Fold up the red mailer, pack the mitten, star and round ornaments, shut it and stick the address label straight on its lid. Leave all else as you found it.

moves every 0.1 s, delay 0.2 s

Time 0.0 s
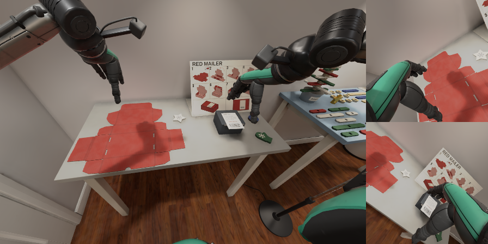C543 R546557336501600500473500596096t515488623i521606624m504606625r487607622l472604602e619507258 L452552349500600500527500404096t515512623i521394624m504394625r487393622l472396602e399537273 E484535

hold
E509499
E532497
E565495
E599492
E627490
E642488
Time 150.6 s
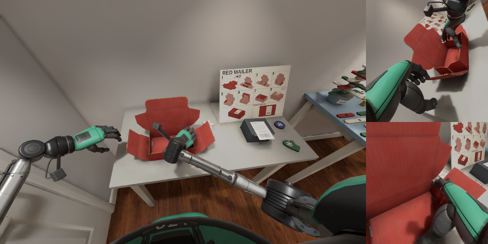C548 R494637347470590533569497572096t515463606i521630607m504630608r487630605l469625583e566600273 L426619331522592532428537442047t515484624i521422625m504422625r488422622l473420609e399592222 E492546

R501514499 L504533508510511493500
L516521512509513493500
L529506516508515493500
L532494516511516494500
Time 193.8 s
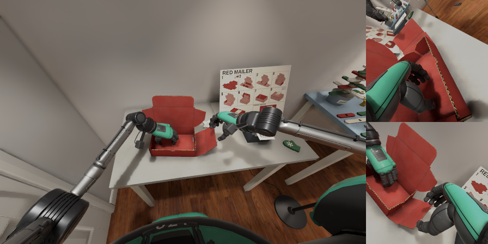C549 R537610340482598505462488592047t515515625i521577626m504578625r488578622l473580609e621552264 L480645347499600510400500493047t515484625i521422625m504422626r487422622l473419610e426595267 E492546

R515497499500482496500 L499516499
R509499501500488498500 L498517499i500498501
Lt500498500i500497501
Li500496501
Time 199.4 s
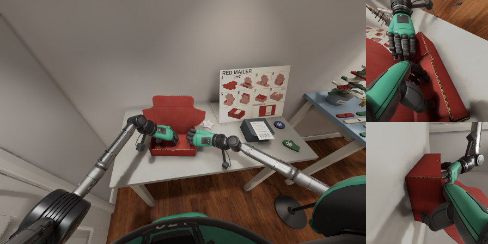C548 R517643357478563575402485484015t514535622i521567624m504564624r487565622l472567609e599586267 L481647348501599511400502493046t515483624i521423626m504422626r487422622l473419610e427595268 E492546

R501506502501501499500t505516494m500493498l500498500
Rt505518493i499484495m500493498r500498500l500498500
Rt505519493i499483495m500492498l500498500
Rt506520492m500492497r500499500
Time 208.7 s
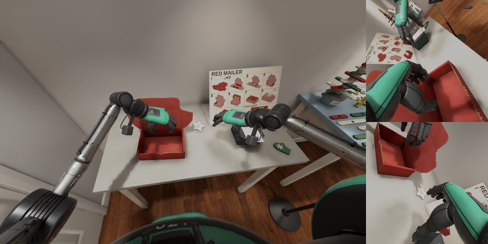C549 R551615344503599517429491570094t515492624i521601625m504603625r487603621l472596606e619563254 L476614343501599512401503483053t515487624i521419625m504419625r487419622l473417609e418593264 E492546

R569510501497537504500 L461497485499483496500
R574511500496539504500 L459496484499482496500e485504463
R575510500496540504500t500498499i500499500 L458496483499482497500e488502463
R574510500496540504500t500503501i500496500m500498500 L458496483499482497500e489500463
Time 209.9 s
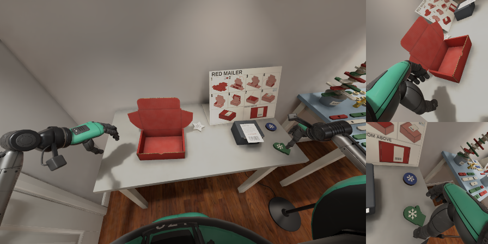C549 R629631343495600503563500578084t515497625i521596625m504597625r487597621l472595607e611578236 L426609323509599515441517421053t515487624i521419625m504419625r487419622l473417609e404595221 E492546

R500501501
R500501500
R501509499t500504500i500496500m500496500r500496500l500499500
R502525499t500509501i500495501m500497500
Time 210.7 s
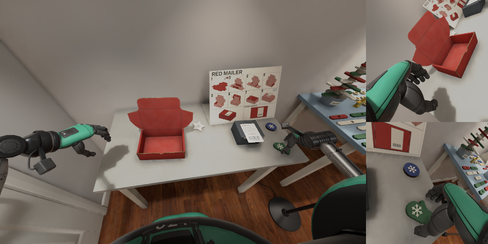C549 R631645343496600503564500577075t515503625i521592626m504594625r487594621l473591609e608582238 L421609322510598515446518418053t515487624i521419625m504419625r487419622l473417609e404595219 E492546

Rt500494499i500503500
R500505499t500491499
Rt500492499m500500501
Rt500505500i500496500m500494501r500494500l499495501
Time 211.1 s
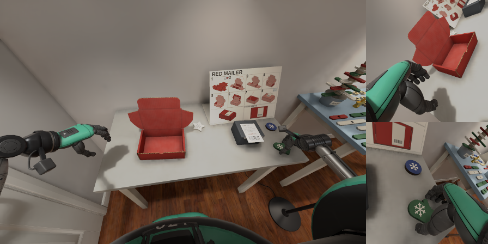C549 R631647343497600504564499577070t515507625i521591626m504593625r487593621l473591609e607583239 L421609322510598515446518418053t515487624i521419625m504419625r487419622l473417609e405595219 E492546

Rt500513500i500490500m500489501r500488500l499489501
Ri500490500m500487501r500488500l499490500
Rt500511500i500490500r500488500
Rt500511500i500489499m500488500r500488500l500493499
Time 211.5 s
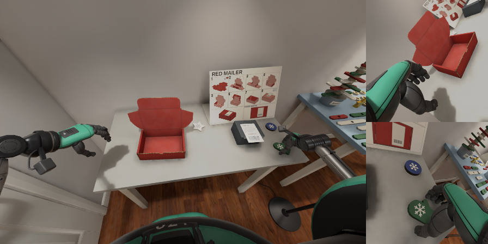C549 R631647343498600504564498577067t515507624i521587626m504591625r487587621l473584611e607583239 L421609322510598515446518418053t515487624i521419625m504419625r487419622l473417609e405595219 E492546

Rt500498500i500499500m500488500r500488500l500490500
Ri500501500m500488500r500495500l500496500
Rt500499500i500499500
Rt500508499i500495499m500501500r500504500l500504500
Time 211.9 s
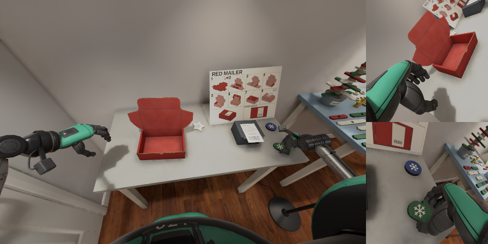C549 R631647343497600504564498577051t515513625i521580626m504578625r487571621l473573609e607583239 L421609322510598515446518418053t515487624i521419625m504419625r487419622l473417609e405595219 E492546

Rt501515499i500492499m500501500l500503500
Rt501519498i500490499m500500499
Rm500498500
Rt501519497i499488498m500495499r500498500l500498500
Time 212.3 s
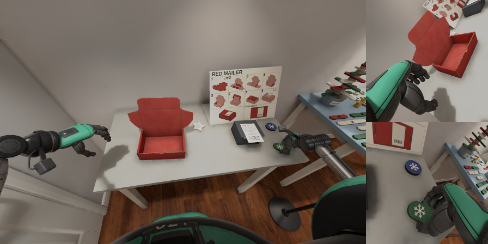C549 R631647343497600504564499577049t515513624i521580625m504574624r487572621l473574609e607583239 L421609322510598515446518418053t515487624i521419625m504419625r487419622l473417609e405595219 E492546

Ri499487498m500497500
Rt502518497i499486498r500498500
hold
hold
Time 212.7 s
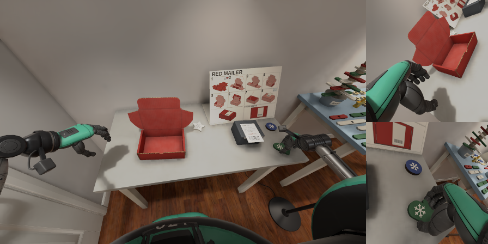C549 R631647343496600504564499577045t514515624i521580625m504571624r487571621l473573609e607583239 L421609322510598515446518418053t515487624i521419625m504419625r487419622l473417609e405595219 E492546

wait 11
R501499499
R501490499
R501472500
R499456500
R489449499500496500500
R476453498500491500500t503518497i499485498m500499499l500499500
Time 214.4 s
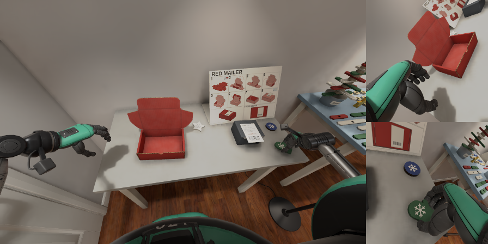C549 R631643343496600503564500576045t514516624i521581625m504571624r487571621l473573609e608581237 L421609322510598515446518418053t515487624i521419625m504419625r487419622l473417609e404595218 E492546

R456468498500483500500e508488491
R439484498500477500500e506490493
R430494497500473500500
R428496497500472500500
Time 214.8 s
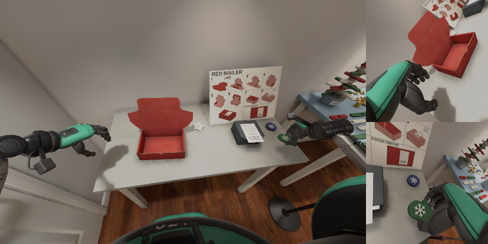C549 R621625342497600504555499584045t515516624i521581625m504571624r487571621l473572609e612577234 L421609322510598515446518418053t515487624i521419625m504419625r487419622l473417609e404595219 E492546

R427497496500472500500
R426496497500472500500
R427496497500472500500e507492520
R427496497500472500500e506493527 L500500500
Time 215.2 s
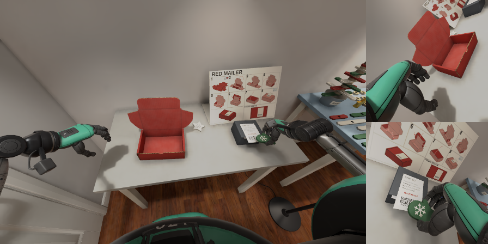C549 R592623341497600502520499598045t515516624i521581625m504571623r487571621l473572609e613574234 L421609322510598515446518418053t515487624i521419625m504419625r487419622l473417609e404595219 E492546

R427497496500472501500
R426497496501472501500
R426496497501472500500
R426496497501472500500
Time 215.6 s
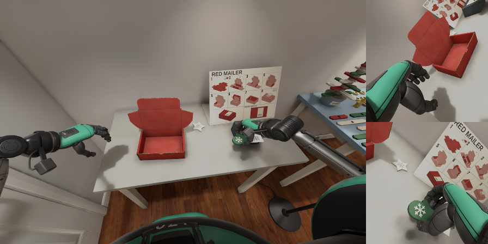C549 R563622340498600500481499598045t515516624i521581625m504571623r487571621l473572609e615573244 L421609322510598515446518418053t515487624i521419625m504419625r487419622l473417609e404595219 E492546

R426497498500471500500
R426499499500469501500
R426501503501467500500
R427504505501465500500
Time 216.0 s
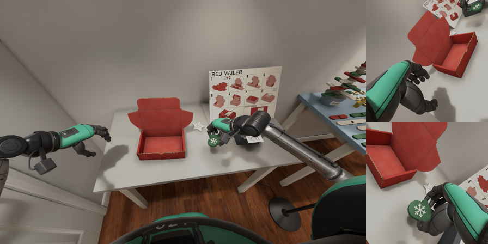C549 R534621339499600500445500583045t515516624i521581625m504571623r487571621l473572609e607580260 L421609322510598515446518418053t515487624i521419625m504419625r487419622l473417609e404595219 E492546

R427507508501463500500
R430511510501462500500
R444523509501469500500
R462536506501479500500
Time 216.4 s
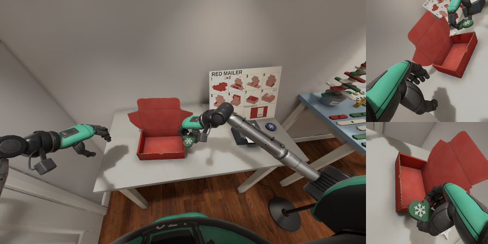C549 R505623342500600499412500548045t515516624i521581625m504571623r487571621l473572609e589587278 L421609322509598515446518418053t515487624i521419625m504419625r487419622l473417609e404595219 E492546

R481545502500489501500
R493545500
R500535500
R501522500501500500500
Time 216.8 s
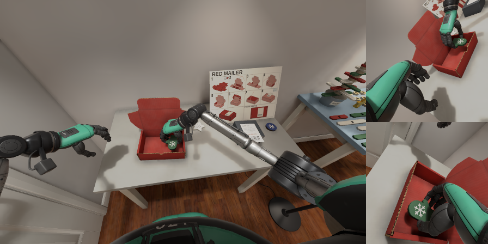C549 R488636345501600499402501518045t515516624i521581625m504571623r487571621l473572609e573589287 L421609322510598515446518418053t515487624i521419625m504419625r487419622l473417609e405595218 E492546

R500509500
hold
hold
hold
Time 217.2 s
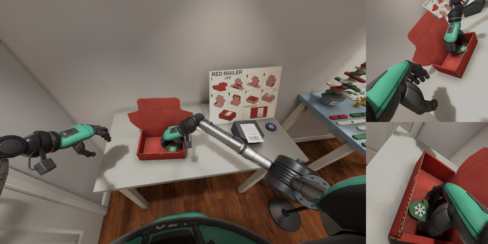C549 R488647345500600500401500517045t515516624i521581625m504571623r487571621l473572609e571591285 L421609322510598515446518418053t515487624i521419625m504419625r487419622l473417609e404595219 E492546

Rt501513498i500488499m500499500
R500500500t500505500i500496500m500499500
Rt500499500i500501500m500501500r500501500l500501500
Rt500499500m500502500r500502500l500502500
Rt500498500i500502500m500503500r500503500l500503500
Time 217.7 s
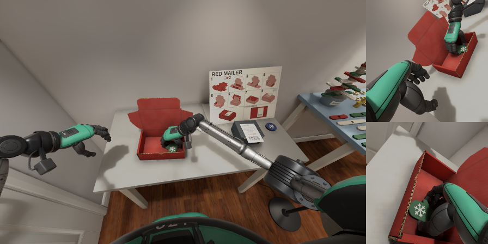C549 R488647345500600500401500517046t515515624i521581626m504571624r487571621l473572609e571591285 L421609322510598515446518418053t515487624i521419625m504419625r487419622l473417609e404595219 E492546

Rt500498500i500502500m500503500r500503500l500503500
Rt500495500i500505500m500507501r500507500l500507500
Ri500504500m500509501r500511500l500509500
Rt500498500i500501500m500508501r500509500
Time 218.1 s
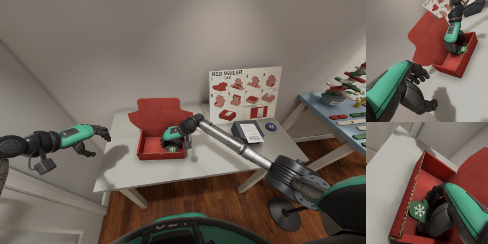C549 R488647345500600500401500517051t515513624i521584626m504573624r487574622l473575609e571591285 L421609322510598515446518418053t515487624i521419625m504419625r487419622l473417609e404595219 E492546

Ri500497500l500505500
Rl500503500
hold
hold
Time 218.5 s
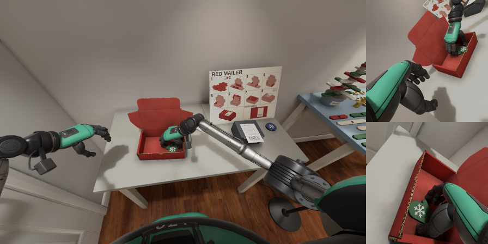C549 R488647345500600500401500517060t515509624i521586626m504583625r487584622l473585609e571591285 L421609322510598515446518418053t515487624i521419625m504419625r487419622l473417609e404595219 E492546

R500496500m500501500
R500490500
R500476500
R500464500
R500457500
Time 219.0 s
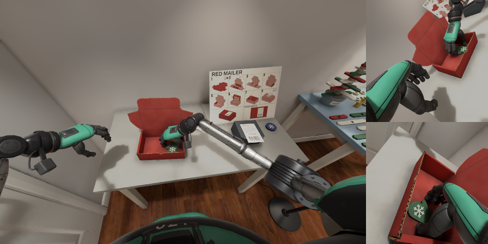C549 R488645345500600500401500517059t515510624i521584626m504584625r487584622l473586609e571591286 L421609322510598515446518418053t515487624i521419625m504419625r487419622l473417609e404595219 E492546

R501459500
R501473500
hold
hold
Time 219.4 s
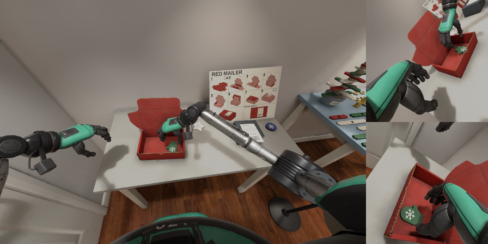C549 R488630345500600500401500517059t515510624i521584626m504584625r487584622l473586609e574588288 L421609322510598515446518418053t515487624i521419625m504419625r487419622l473417609e404595219 E492546

hold
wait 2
R499499500
hold
hold
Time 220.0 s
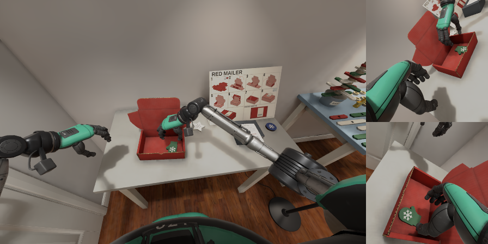C549 R488627345500600500401500517059t515510624i521584626m504584625r487584622l473586609e574587289 L421609322510598515446518418053t515487624i521419625m504419625r487419622l473417609e404595219 E492546

hold
R526496499499506500500t500494500i500506500m500506500r500506500l500503500
R553493498499511501500t500489500i500511500m500512500r500512500l500507498
R570491497499514501500t500488500i500511500m500512500r500512500l500508497
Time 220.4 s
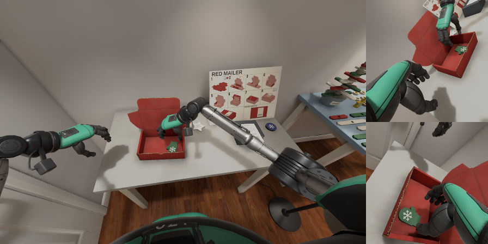C549 R488627345500600500402500517060t515509624i521584626m504584625r487585622l473587609e574587289 L421609322510598515446518418053t515487624i521419625m504419625r487419622l473417609e404595219 E492546

R569491498498514501500r500507500l500508497
R565495508498515500500l500504498
R558500519498515500500l500502499
R545506533498514500500
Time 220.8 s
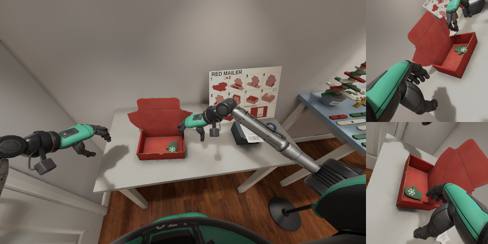C549 R514623344498600498407499536085t514497624i521596626m503597625r487597622l473597606e592584279 L421609322510598515446518418053t515487624i521419625m504419625r487419622l473417609e404595219 E492546

R532510544498513500500l500500501
R515511553498511500500
R501508556499509500500l499500500
R482504554l499501499
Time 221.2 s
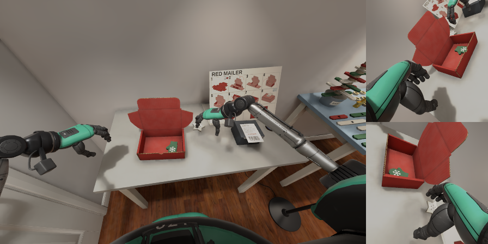C549 R532626358497600496416500554085t514496624i521596626m503597625r487597622l473597606e599581276 L421609322510598515446518418053t515487624i521419625m504419625r487419622l473417609e404595219 E492546

R469504548501502499500
R472517531
R485530515
R495525504
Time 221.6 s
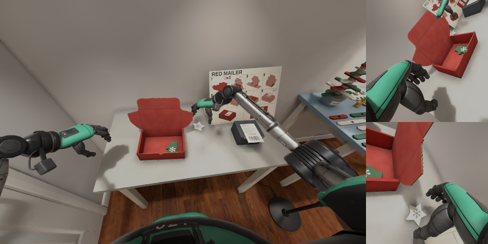C549 R525629378496600495419500559085t514496624i521596626m503597625r487597622l473594607e583581291 L421609322510598515446518418053t515487624i521419625m504419625r487419622l473417609e404595218 E492546

hold
R500501500
hold
R500503500t501503500i500498500m501497500r500498500l499500500
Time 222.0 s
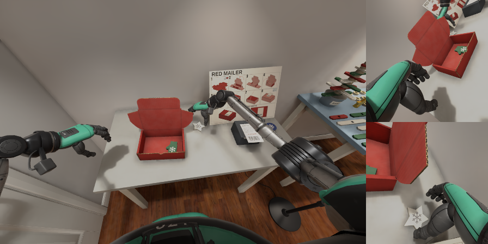C549 R523636380497600495419500559085t514496624i521596626m503597625r487597622l473594607e576582294 L421609322510598515446518418053t515487624i521419625m504419625r487419622l473417609e404595219 E492546

R500517500t501504500i500499500m501498500r500496500
R502531500t501516501i500493501m500495500l500501500
R501531499t500501500i500500499m500499500
R501520500t500512500i500494500m500495500
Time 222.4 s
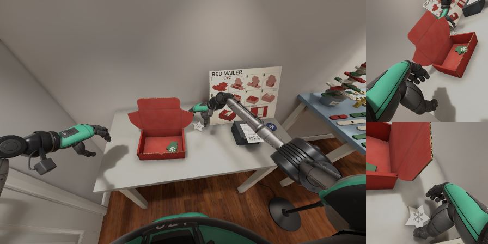C549 R523641381497600496419500559080t515500625i521595626m504595625r487595622l472592608e575582294 L421609322510598515446518418053t515487624i521419625m504419625r487419622l473417609e404595219 E492546

R500509500t499494499i500501499m500500501
Ri500501500
hold
Rt500497500
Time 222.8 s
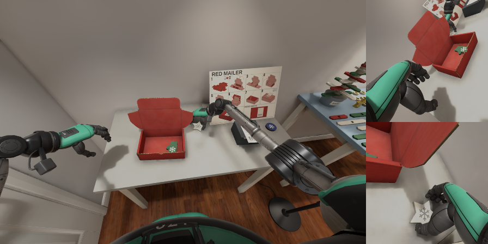C549 R523648381497600496419499559071t515506625i521591625m504592625r487594622l473594607e572584294 L421609322510598515446518418053t515487624i521419625m504419625r487419622l473417609e405595219 E492546

Rt501503500i500497500m500497500r500497500l500499500
Rt501510500i500491500m500492500r500492500l500494502
Rt500512500i500488500m500488500r500488500l500490502
Rt500512500i500488500m500488500r500488500l500486501
R501502499t500511500i500488500m500488500r500488500l500487500
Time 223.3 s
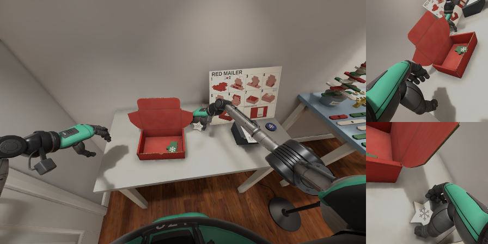C549 R523648381496600497419499559070t515505624i521589625m504591625r487590622l473592608e572584293 L421609322510598515446518418053t515487624i521419625m504419625r487419622l473417609e404595219 E492546

Rt500510500i500489500m500488500r500489500l500489500
Rt500497500i500502500m500488500r500495500l500495500
Rt500502500i499498500m500501500r500499500l499500500
Rt501511499i499495499m500502500l500502500
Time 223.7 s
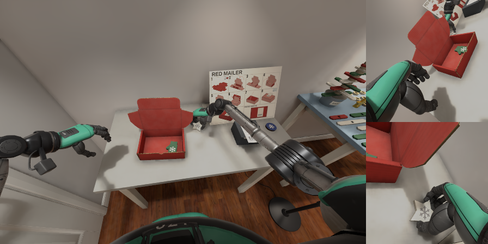C549 R523648381496600497419499559049t515514625i522577626m504581625r487574622l473576609e572584293 L421609322510598515446518418053t515487624i521419625m504419625r487419622l473417609e404595219 E492546

Rt501519497i499490498m500502499
Rt501519497i499489498m501500500
Rt501519497i499487498m501495500r500499500l500499500
Rt501517497r500498500l500497500
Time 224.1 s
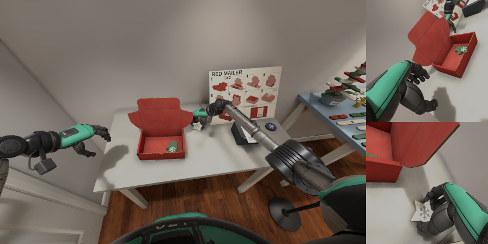C549 R523648381497600496419499559048t515515625i522577626m504579625r487573622l473575609e572584293 L421609322510598515446518418053t515487624i521419625m504419625r487419622l473417609e404595219 E492546

hold
hold
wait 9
R501496500
R501488500
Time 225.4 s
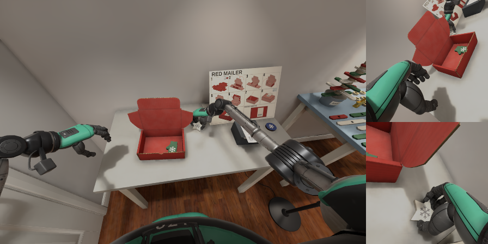C549 R523648381497600496419499559046t515516624i522576626m504579625r487571622l473573609e572584293 L421609322510598515446518418053t515487624i521419625m504419625r487419622l473417609e404595219 E492546

R500471500
R501457499
R507452492
R515458483
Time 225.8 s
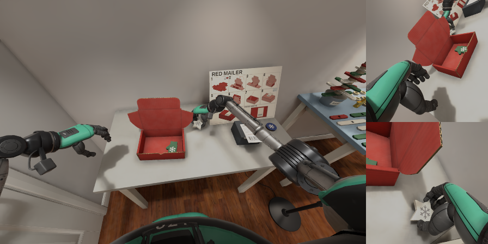C549 R523640380497600496419500559046t514516624i522576626m503580625r487571622l473573609e574583293 L421609322510598515446518418053t515487624i521419625m504419625r487419622l473417609e404595218 E492546

R524477468
R526493455499498500500
R514497444499494500500
R495491439500490500500
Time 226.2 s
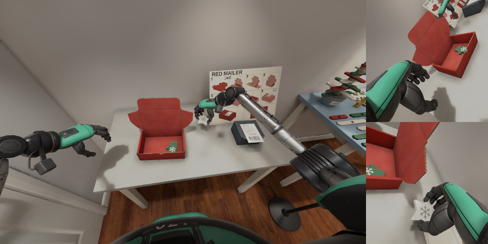C549 R530627371498600497419500559046t514516624i522576626m503580625r487571622l473573609e586582288 L421609322510598515446518418053t515487624i521419625m504419625r487419622l473417609e405595218 E492546

R473488442501486500500
R456488451501484500500
R442493470500484500500
R433498487500485499500t503517497i498488498m501494499
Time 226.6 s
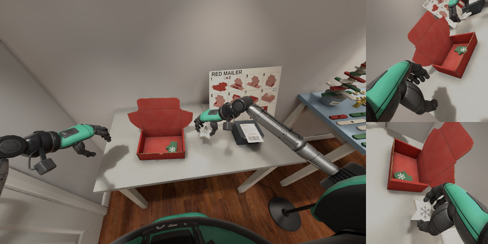C549 R525623349498600498411499546046t514517624i522576626m503580625r487571622l473573609e599582275 L421609322510598515446518418053t515487624i521419625m504419625r487419622l473417609e404595219 E492546

R429502499501485499500
R431505502502486500500
R445518502501489500500
R463532500501493500500
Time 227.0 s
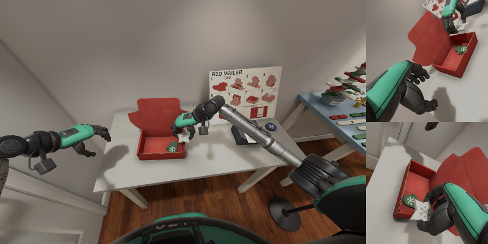C549 R498623344500600499403500526046t516517624i522576626m503580625r487571622l473573609e585586283 L421609322510598515446518418053t515487624i521419625m504419625r487419622l473417609e404595218 E492546

R482543500501496501500
R494545500
R501535500
R502522499t500517498m502494499
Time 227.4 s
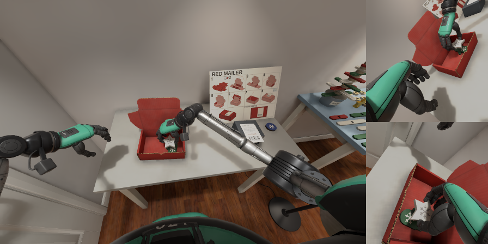C549 R485636345500600499401500517046t516517624i522576626m503580625r487571622l473573609e571589288 L421609322510598515446518418053t515487624i521419625m504419625r487419622l473417609e405595219 E492546

R501510499
hold
hold
R500500500
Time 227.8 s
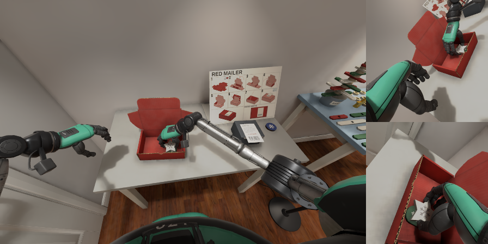C549 R485644345500600500401500517046t515516625i522576626m504580625r487571622l473573609e569591286 L421609322510598515446518418053t515487624i521419625m504419625r487419622l473417609e404595219 E492546

Rt501513498i498491499m501495499
Rt500504500i499497500m500498500
Rt500499500i500501500m500501500r500501500l500501500
Rt500499500i500501500r500502500l500502500
Rt500499500i500502500m501502500r500503500l500503500
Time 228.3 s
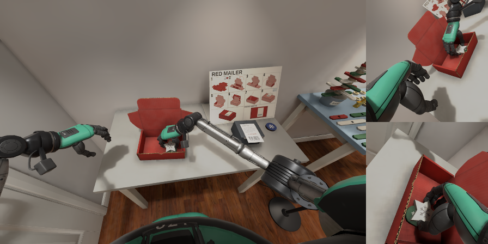C549 R485645345500600500401500517048t514515625i522576626m503580626r487571622l473573609e569591286 L421609322510598515446518418053t515487624i521419625m504419625r487419622l473417609e404595219 E492546

Rt500498500i500502500m501503500r500503500l500503500
Rt500494500i500506500m501506500r500507500l500507500
Rt501495499i499506499r500510500l500510500
Rt501498499i499504499r500508500
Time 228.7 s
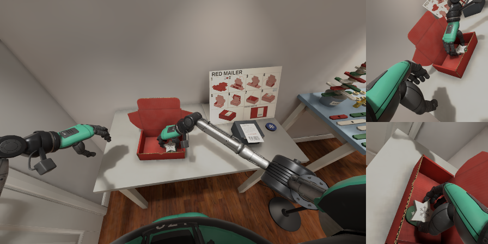C549 R485645345500600500401500517053t514513625i522579626m504583626r487575622l473576609e569591286 L421609322510598515446518418053t515487624i521419625m504419625r487419622l473417609e404595219 E492546

Ri499500500m500499500
Rt500501500m500496500
hold
R500499500
